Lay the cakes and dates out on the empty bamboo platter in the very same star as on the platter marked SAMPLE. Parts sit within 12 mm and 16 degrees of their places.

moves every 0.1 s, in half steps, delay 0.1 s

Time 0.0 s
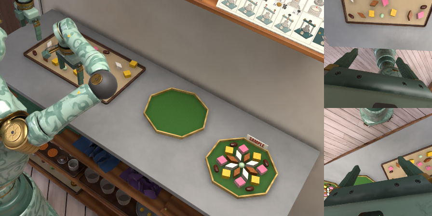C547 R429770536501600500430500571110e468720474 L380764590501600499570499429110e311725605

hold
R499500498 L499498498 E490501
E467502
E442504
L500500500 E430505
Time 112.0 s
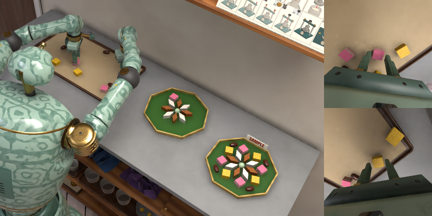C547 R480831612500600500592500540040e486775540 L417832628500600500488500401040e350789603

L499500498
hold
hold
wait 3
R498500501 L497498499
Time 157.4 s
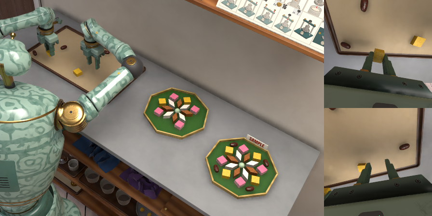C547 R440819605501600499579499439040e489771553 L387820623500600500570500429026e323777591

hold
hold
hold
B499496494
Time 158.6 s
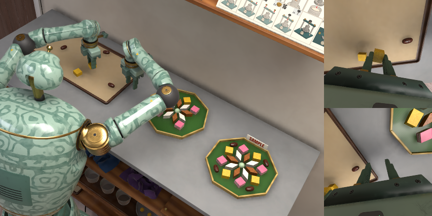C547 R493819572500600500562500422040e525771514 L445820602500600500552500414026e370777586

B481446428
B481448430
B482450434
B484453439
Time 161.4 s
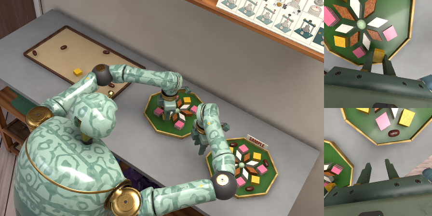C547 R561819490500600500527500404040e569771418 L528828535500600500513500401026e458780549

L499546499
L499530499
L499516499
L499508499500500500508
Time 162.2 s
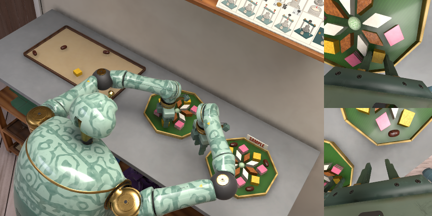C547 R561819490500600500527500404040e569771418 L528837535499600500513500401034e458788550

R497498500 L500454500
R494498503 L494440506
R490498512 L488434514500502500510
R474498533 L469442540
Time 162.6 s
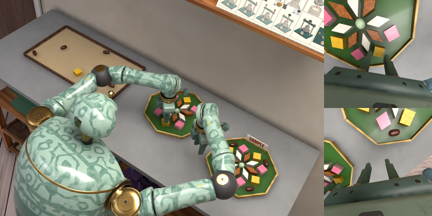C547 R560819490500600500527500404040e569771418 L527828536501600500513500401034e457783550

R455498557 L447460570499504501500
R442498575 L431480593499508501500
R436500583 L426494602500508500500
R431500588 L421500606500508500500
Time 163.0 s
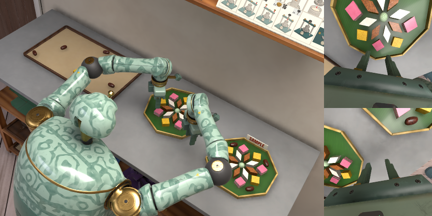C547 R550819503500600499527499404040e566770430 L516820552501600500508500400044e447778557

R431498588 L421500606500508500500e427524537
R433498586 L423500604500508500500
R434498585503502500500 L424500603500508503500
R445498569 L436500586500506503500
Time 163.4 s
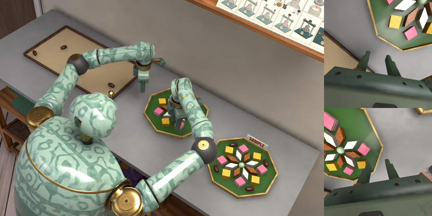C547 R535819523500600499527499404040e556770451 L499821576501600500502500400044e430783565

R461498551 L452498563501504501500
R480498528 L475498532
hold
hold
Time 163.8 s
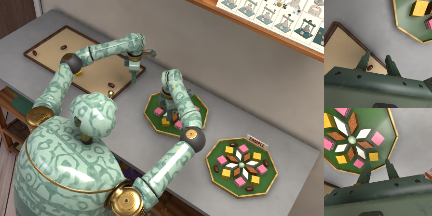C547 R528819532500600500526500403040e546771462 L490821587500600500500500400044e423784567

hold
hold
hold
R500498497
R502498496
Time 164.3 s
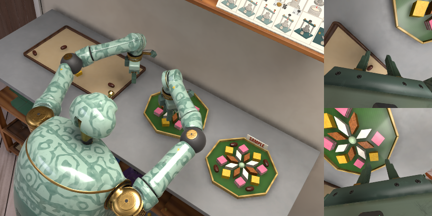C547 R528819532500600500526500403040e546771462 L490821587500600500500500400044e423784567

hold
hold
hold
B501503503
B502511513
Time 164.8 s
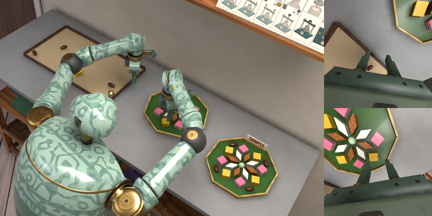C547 R528819532500600500526500403040e547771461 L490821587500600500500500400044e424784567

B504523526
L493500504499500499500 B507536539
B508546550
L497500503 B509554559
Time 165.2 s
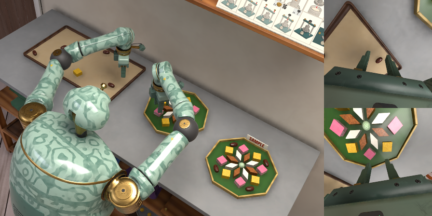C547 R511819551500600501535501406040e532771487 L468821602500600500509500400044e398784578

B509559565
B510562568
B510561567
B509559564
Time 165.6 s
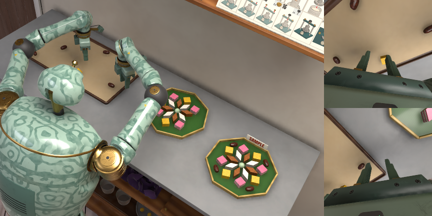C547 R473819581500600500550500414040e509771518 L422821625500600500526500403044e363784588

B508552558
R500496496500500500500 B508543548
R505498496 B506532536
B504520522
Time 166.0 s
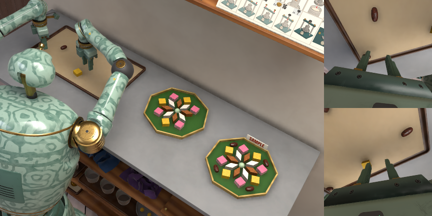C547 R427819607500600500566500425040e472770553 L368821640501600500544499410044e315784592

hold
hold
R503504497 L503502497
R492530502 L492530502
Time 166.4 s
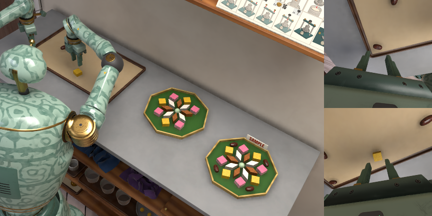C547 R420819609500600500568500426040e469770556 L361821641501600500546500411044e311784593

R485556504500498500500 L485556506501500502500
R487556506 L489554505
R492536502 L492534502
R496516499 L496514499
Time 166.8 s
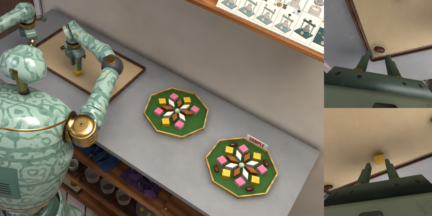C547 R418829611500600500568500427040e468776557 L359830642500600500546500411044e309789593

L498504499
hold
hold
hold
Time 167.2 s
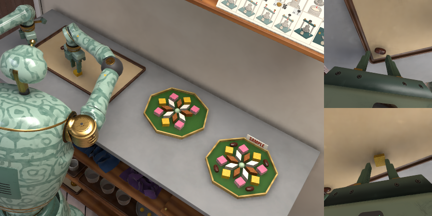C547 R418831611500600500568500427040e468778557 L359832642500600500546500411044e309791592

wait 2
R498498499 L498498499
hold
R498498499
L500498500
hold
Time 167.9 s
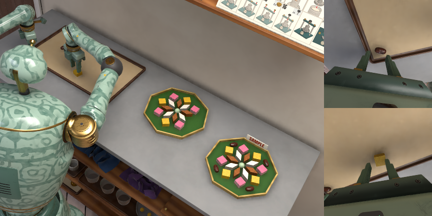C547 R418831611500600500568500427040e467777558 L359832643500600500546500411044e309791592

hold
R506498498 L508498498
R511498495 L513500496500502500500
R511500495 L514500498
R507500496 L508500498
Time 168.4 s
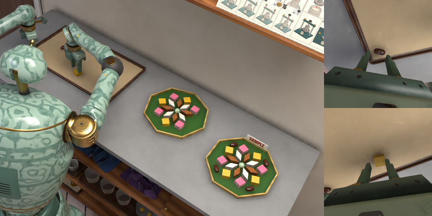C547 R419831610500600500568500427040e469777557 L360832642500600500545500411044e310791593

hold
R501498498500502500500
hold
R500498500
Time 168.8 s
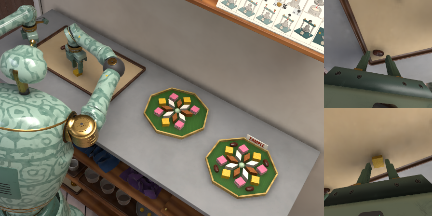C547 R420831610500600500568500426040e470777557 L361832642500600500545500411044e311791593

L500498500
hold
R499500498 L501500498
R499512496 L501514498499502498500
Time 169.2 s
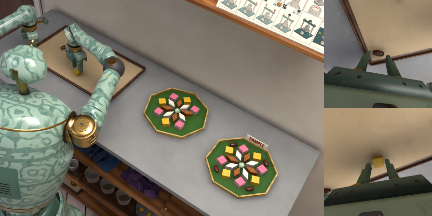C547 R420831610500600500568500426040e470778557 L361833642500600500545500411044e311791593

R499524496 L501528498
R499524498 L500526500
R499516498 L500516500
R499506498 L499506498
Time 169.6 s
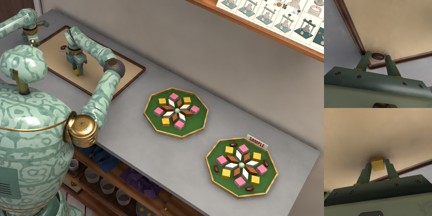C547 R420835610500600500567500426040e470780557 L361838643500600500544500410044e310794593

hold
hold
R499498498502498499497 L499498498500500500497
R499500498
R499500498500500500497 L499500498500500500497
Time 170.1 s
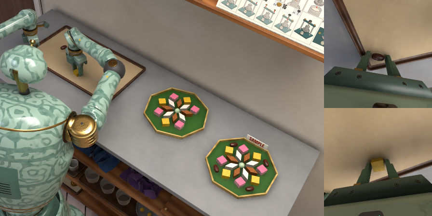C547 R420836610500600500568500427037e470780557 L361838642501600500544500410041e310794593

hold
R499498498500500500497 L500498500500500500497
hold
R500498500500500500497 L501498498500500500497
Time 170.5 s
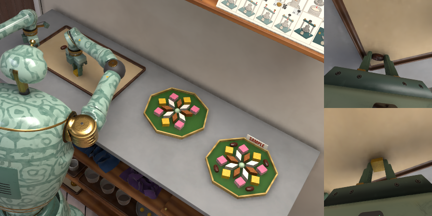C547 R420836610500600500568500427031e470781557 L361838642500600500544499410035e310794593

hold
hold
R499498498500500500497
L499498498500500500497
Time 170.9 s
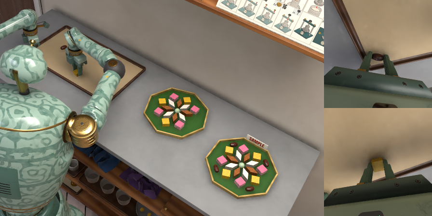C547 R420836610500600500568500427029e470781557 L361838642500600500544499410033e310794593

hold
R499500498500500500497
hold
hold
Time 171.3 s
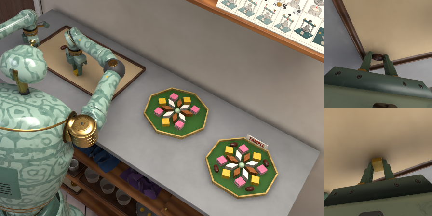C547 R420836610500600500568500427027e470780557 L361838642500600500544499410033e310794593

R499478498 L500478500
R502456499 L500454500
R504438501 L504436499502504499500
R507434504500502500500 L510432497500512500500
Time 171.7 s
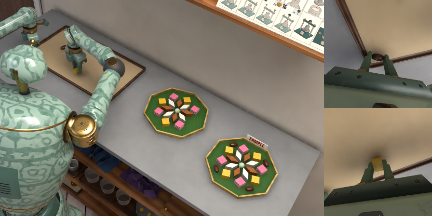C547 R420832610500600500568500427026e470778557 L361834643501600499544499410033e311792593

R523442514500504500500 L528440496500530500500
R538460522500506500500 L546456495500550500500
R551480531500508500500 L561476495500566500500
R556494536500510500500 L567490495500574500500
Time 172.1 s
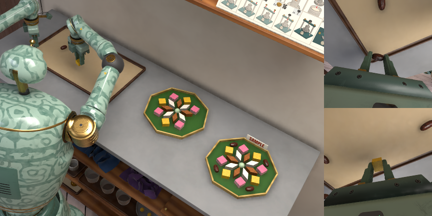C547 R424820613500600500566500425026e469771555 L367821642501600500523499403033e317785594

R558498535501510498500 L571498494500578500500
R558498535501510498500 L571500494500576500500
R548498530502508499500 L559500495500564500500
R535498519 L543498496502546499500
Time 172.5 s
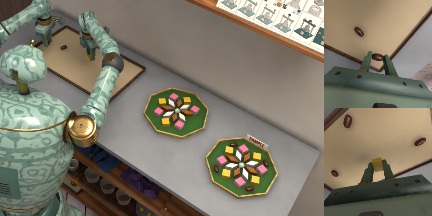C547 R437819621500600500560500420026e468771556 L382820641500600499466499406033e331787595

R517498510500502500500 L522498496502526499500
hold
hold
hold
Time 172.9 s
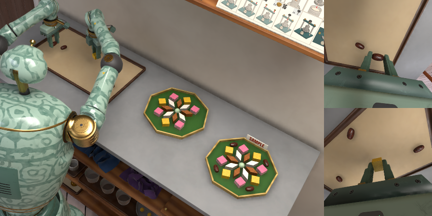C547 R442819624500600500558500419026e467772556 L388820641500600499446500416033e337788595

hold
B500494493
B498482481
B496469467
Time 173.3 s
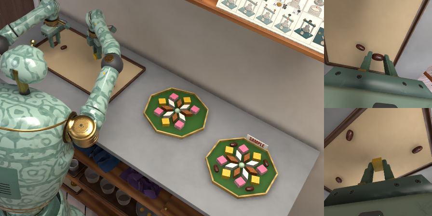C547 R445819623500600500557500418026e469772555 L392821640501600499445500416033e339788595

B495458454
B494450445
B493444438
B492440433
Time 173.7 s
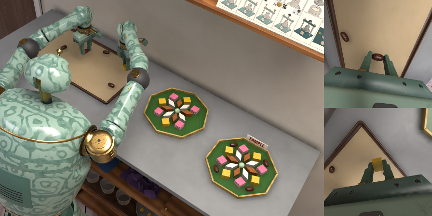C547 R486819603500600500545500410026e496772535 L436821628501600499434500425033e372788592

B491438431
B491440434
B492445440
B494452448
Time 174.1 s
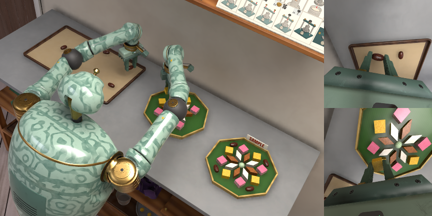C547 R535819566500600500525500403026e531772498 L491820601500600499420500440033e421788579

B496463459
B498475472
B499487486
hold
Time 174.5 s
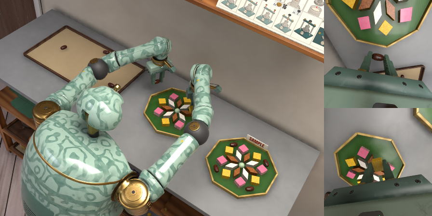C547 R559819542499600500515501401026e550772472 L519820582500600500414500449033e451788566

hold
hold
hold
R499498499
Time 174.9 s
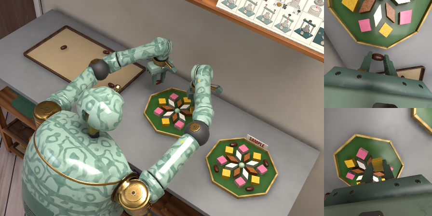C547 R559819542500600500515500401026e551772470 L519820581500600500414500450033e452788565

hold
hold
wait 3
R500498497
R502498496
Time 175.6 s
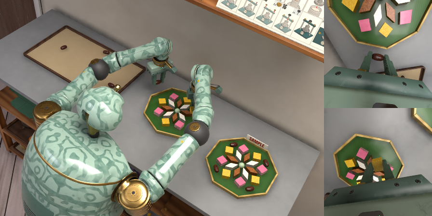C547 R558819542500600500515500401026e550772471 L519820582500600499414500449033e452788565

hold
hold
hold
R496522493500502500500
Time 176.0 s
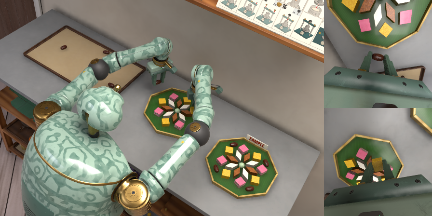C547 R559819542500600500515500401026e551772470 L519820582500600499414500449033e452788565

R495546489
R496558490500502500500
R499556496
R499544499
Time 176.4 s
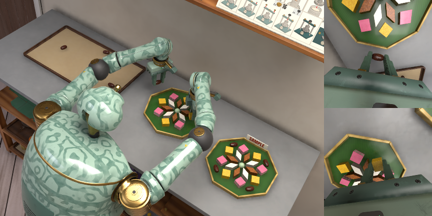C547 R558829541500600500513500401026e554776468 L519820582500600499414500449033e452788565

R499530499
R499516499
R499508499500500500508
hold
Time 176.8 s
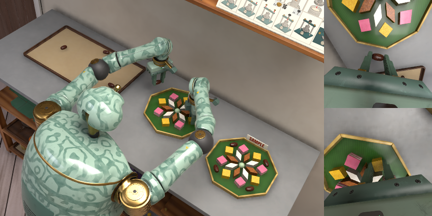C547 R558835541500600500513500401027e555780468 L519820582500600499414500449033e452788565

hold
hold
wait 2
R499476499
R499454499
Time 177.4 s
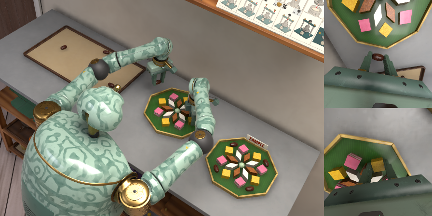C547 R558835541500600500513500401034e555781468 L519820582500600499414500449033e452788565

R497438494500496500500 L500498497
R496434487500490500510 L504498496
R494446464500476500500 L513498490
R489464442500460500500 L522498485
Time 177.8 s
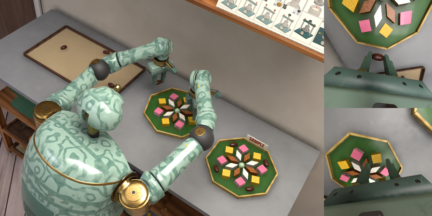C547 R558822539500600500519500402044e555774467 L519820581500600499414500449033e453788565

R486480422500446500500 L529498481
R484492416500440500500 L532498481
R485498426500448503500 L527500482
R487500443499460501500 L520500486
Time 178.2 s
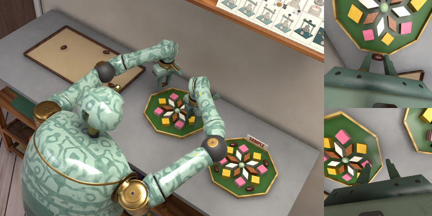C547 R555819522501600501555500417044e564769452 L526820578500600499414500449033e459787560

R492500469499478501500 L510498493
R497500489499492501500
hold
hold
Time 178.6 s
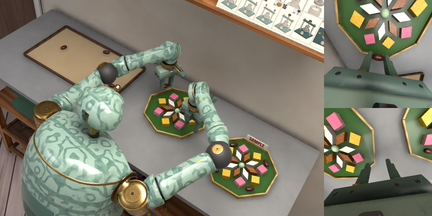C547 R554819517500600500567500425044e567768445 L528820576500600499414500449033e461786558

R499498499
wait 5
L502498496
hold
hold
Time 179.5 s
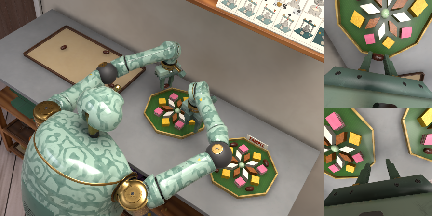C547 R554819517500600500567500425044e567768445 L528821576500600499414500449033e462786558

hold
L498524504501504501500
L498550507501506501500
L500562506
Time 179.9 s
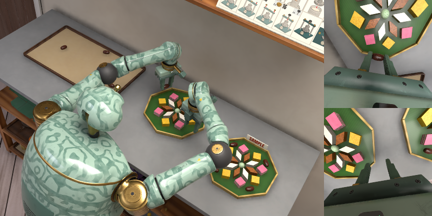C547 R554819517500600500567500425044e567768445 L528822576500600500413500450033e462788558

L499558501
L499544499
L499530499
L499516499
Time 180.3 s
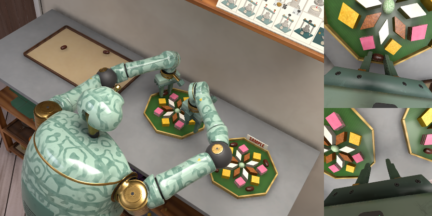C547 R554819517500600500567500425044e567768445 L528836577500600500412500452033e460797559

L499508499500500500507
hold
hold
hold
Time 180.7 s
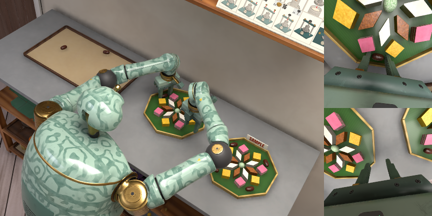C547 R554819517500600500567500425044e567768445 L528838577500600500412500452040e460797559

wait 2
L499478499
L499454501
L494438506
L484434518500504500505
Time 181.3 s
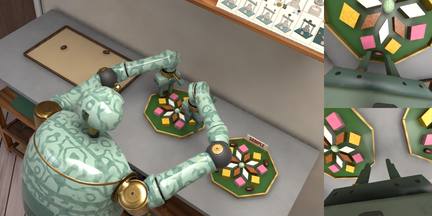C547 R554819517500600500567500425044e567768445 L528831578500600500412500452040e461794559

L455444554500508500500
L430458586500512500500
L424478591500514500500
L436490578500512500500
